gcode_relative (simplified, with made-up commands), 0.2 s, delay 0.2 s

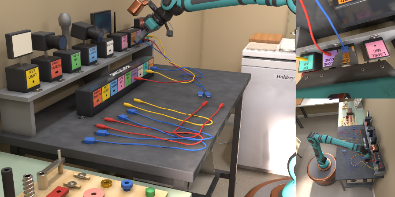R 815 -226 162, 70 -3 -71, 5 100 0, 20. Camera 211 1380 463, 31 -89 -32, -94 -33 1

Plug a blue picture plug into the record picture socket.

G91 G1 X1.8 Y-0.3 Z0.0 A0.0 B0.0 C0.0 S0.0
